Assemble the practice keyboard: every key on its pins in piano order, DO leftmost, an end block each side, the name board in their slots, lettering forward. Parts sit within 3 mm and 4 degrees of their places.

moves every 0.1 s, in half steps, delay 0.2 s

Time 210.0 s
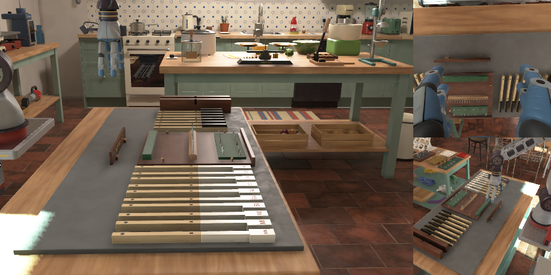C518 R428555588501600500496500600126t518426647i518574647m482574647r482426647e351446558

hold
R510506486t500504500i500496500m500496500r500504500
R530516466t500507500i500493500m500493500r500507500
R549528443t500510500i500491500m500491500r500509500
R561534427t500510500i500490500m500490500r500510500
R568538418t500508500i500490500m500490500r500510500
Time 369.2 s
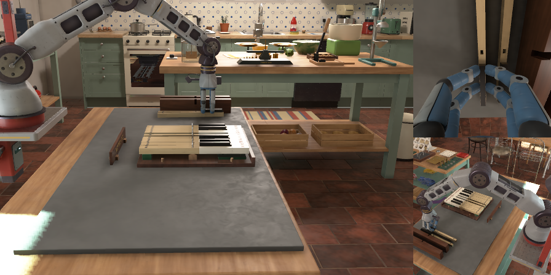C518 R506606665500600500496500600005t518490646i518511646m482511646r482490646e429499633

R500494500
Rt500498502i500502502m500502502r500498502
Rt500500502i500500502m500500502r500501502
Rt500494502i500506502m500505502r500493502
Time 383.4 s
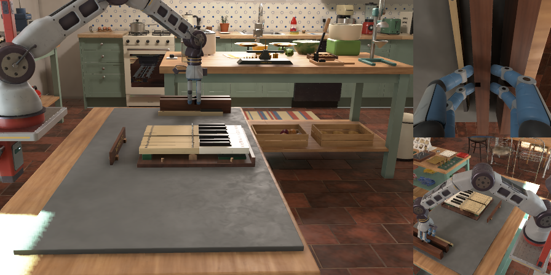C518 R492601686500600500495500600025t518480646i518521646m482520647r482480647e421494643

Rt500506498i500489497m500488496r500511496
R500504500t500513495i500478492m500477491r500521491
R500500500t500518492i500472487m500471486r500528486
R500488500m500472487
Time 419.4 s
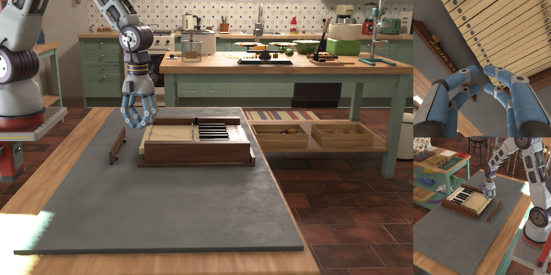C518 R451590558501600500592499461007t518486645i518510645m482510645r482489644e391458580

R451520525500466502500
R475524511500484502500
R489514506
hold
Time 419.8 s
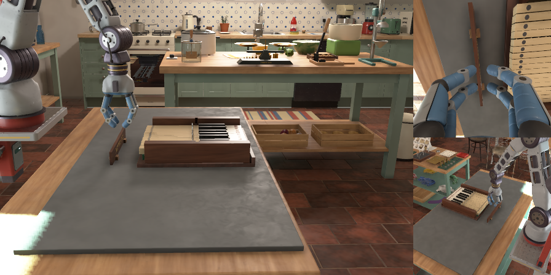C518 R436593566500600500600500500017t518483646i518516646m482516646r482484646e384454584

hold
hold
R498516502500498500500
R497532506
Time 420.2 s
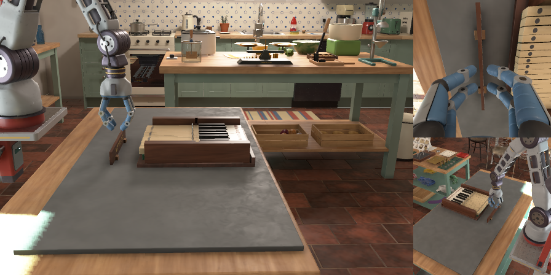C518 R435595566500600500600500503017t518483646i518516646m482516646r482483646e384455584

R497538506500498500500
R499532504
R500528502
R498526502
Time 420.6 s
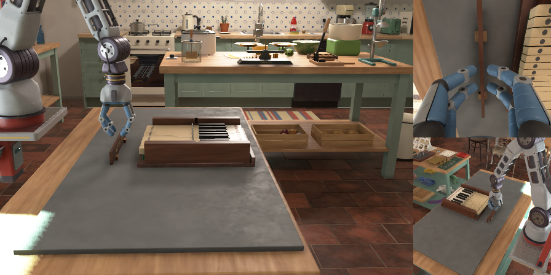C518 R435600567500600500600500504017t518483646i518516646m482516647r482483646e388457583

hold
R500506500
hold
Rt500503500i500497500m500497500r500503500
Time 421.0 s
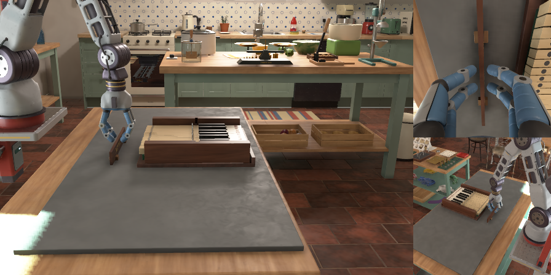C518 R434605568500600500600500504017t518483646i518516646m482516647r482483646e393459581

Rt500504500i500495500m500495500r500504500
Rt500505500r500504500
Rt500504500i500495500m500495500r500504500
Rt500504500i500495500m500495500r500504500
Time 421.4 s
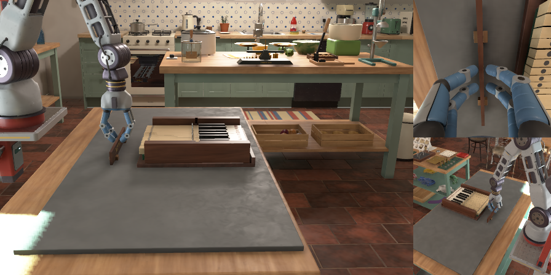C518 R435605568500600500600500504010t518487646i518513647m482513647r482486646e393459581

Rt500502500i500495500m500495500r500504500
Rt500501500i500498500m500498500r500501500
Rt500506497i500492496m500492496r500508496
Rt500511495i500485492m500485492r500515493
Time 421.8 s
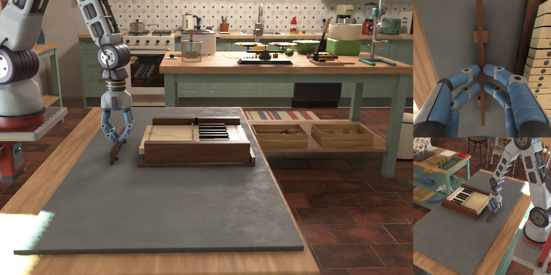C518 R435605568500600500600500504005t518489647i518510647m482510647r482489647e393459581

Rt500514493i500480489m500480489r500520490
R500492500m500481491r500519491
R500478500i500482491m500482491
R500474500
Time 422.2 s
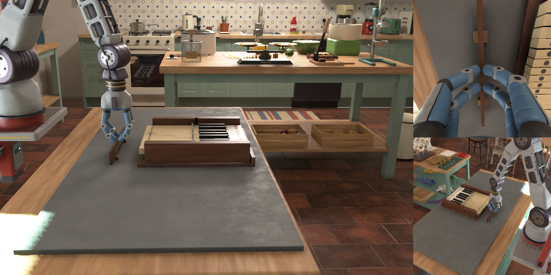C518 R434605568500600500600500504002t518490646i518509646m482508646r482490646e393459581

R500484500
hold
hold
hold
